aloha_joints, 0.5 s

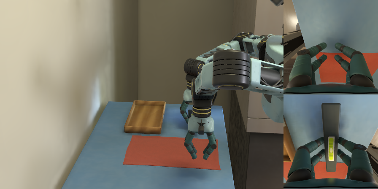R joints 62 78 -79 127 -105 81 46, 364 -287 44, 0 0 -100, -100 -8 0, 26, tips 19 -20 131, 19 22 131, -19 22 131, -19 -20 131. L joints 118 43 -128 133 -86 63 82, 336 136 88, 0 0 -100, 100 -1 0, 19, tips 19 18 131, 19 -18 131, -19 -18 131, -19 18 131. Torso joints 718. Base. Camera 363 1564 754, 11 -94 -31, -99 -12 0
[2.060, 0.745, -2.229, 2.320, -1.506, 1.104, 1.428, 0.17, 0.019, 0.018, 0.131, 0.019, -0.018, 0.131, -0.019, -0.018, 0.131, -0.019, 0.018, 0.131, 1.090, 1.354, -1.381, 2.223, -1.826, 1.412, 0.796, 0.23, 0.019, -0.020, 0.131, 0.019, 0.022, 0.131, -0.019, 0.022, 0.131, -0.019, -0.020, 0.131, 0.718, 0.000, 0.000, 0.000]

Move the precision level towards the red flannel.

[2.059, 0.745, -2.231, 2.321, -1.510, 1.102, 1.430, 0.17, 0.019, 0.018, 0.131, 0.019, -0.018, 0.131, -0.019, -0.018, 0.131, -0.019, 0.018, 0.131, 1.206, 0.968, -1.381, 2.184, -1.805, 1.596, 1.151, 0.10, 0.019, 0.004, 0.120, 0.019, -0.014, 0.112, -0.019, -0.014, 0.112, -0.019, 0.014, 0.113, 0.719, 0.000, 0.000, 0.000]
